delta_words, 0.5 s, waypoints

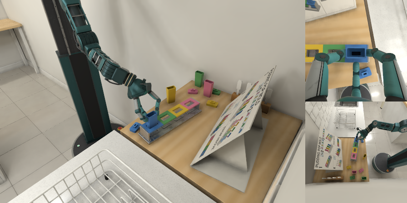R -41 543 653, 33 85 -41, -94 27 -21, 40, tips 0 -33 152, 28 16 152, -17 10 148. Base. Camera 1549, -3 59 81, 100 5 0

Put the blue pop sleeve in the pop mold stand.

R left 1 down 14 tipaway 0 close 15t500508498i490495496m500499500
